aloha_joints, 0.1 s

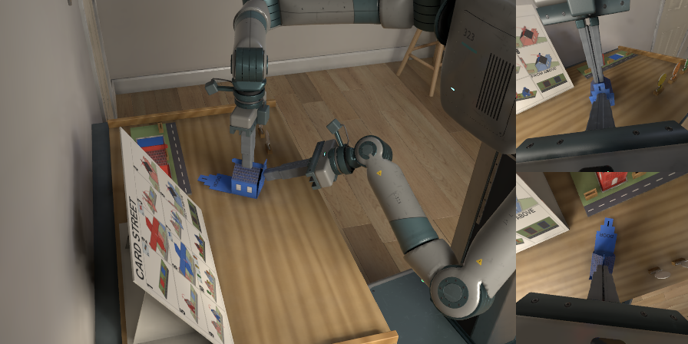R joints 76 47 -81 114 80 -93 -73, 551 -242 99, 2 -2 -100, -65 -76 0, 1. L joints 32 7 -75 118 -11 -70 -133, 507 -207 71, 69 -58 -43, -64 -76 0, 0. Torso joints 743. Base. Camera 957 751 908, -31 -72 -62, -92 40 0
[0.565, 0.119, -1.310, 2.064, -0.188, -1.227, -2.318, 0.00, 1.333, 0.822, -1.415, 1.998, 1.388, -1.627, -1.282, 0.01, 0.743, 0.000, 0.000, 0.000]

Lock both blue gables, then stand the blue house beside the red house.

[0.525, 0.156, -1.330, 2.096, -0.236, -1.210, -2.304, 0.00, 1.329, 0.821, -1.412, 1.997, 1.407, -1.622, -1.285, 0.00, 0.742, 0.000, 0.000, 0.000]
